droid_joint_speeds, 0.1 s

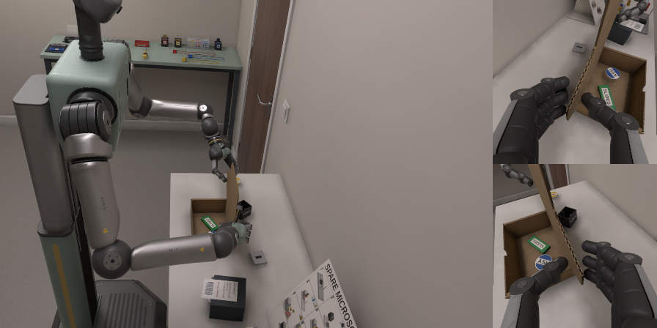R joints 11 41 -16 94 -64 0 115, 519 -164 163, 29 77 -57, 94 -35 0, 19, tips 0 -19 145, 23 19 146, 0 18 146, -23 19 146. L joints 6 33 -10 100 -66 -10 116, 512 128 165, 32 -75 -57, -92 -39 0, 17, tips 0 18 145, 23 -17 147, 0 -17 146, -23 -18 146. Torso joints 941. Base. Camera 314 -1155 1158, 17 80 -58, 99 -12 12

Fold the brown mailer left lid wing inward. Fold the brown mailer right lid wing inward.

[0.00, 0.00, 0.00, 0.00, 0.00, 0.00, 0.00, 0.91, 0.000, 0.013, 0.000, 0.000, -0.011, 0.000, 0.000, -0.011, 0.000, 0.000, -0.011, 0.000, 0.00, 0.00, 0.00, 0.00, 0.00, 0.00, 0.00, 0.93, 0.000, -0.018, 0.000, 0.000, 0.013, 0.000, 0.000, 0.000, 0.000, 0.000, 0.011, 0.000, 0.000, 0.000, 0.000, 0.00]
